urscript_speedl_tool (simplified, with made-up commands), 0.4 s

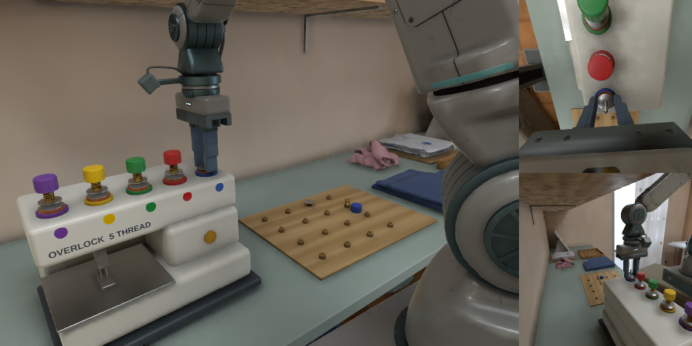R -100 192 598, -1 100 0, -61 0 79, 29. Base. Camera 418, -1 34 94, 100 2 0

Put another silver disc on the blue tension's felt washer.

speedl(in_tool([0.000, 0.000, 0.001, 0.00, 0.00, -0.02]), a=5)
rq_move(163)
set_base([0.000, 0.000, 0.000])
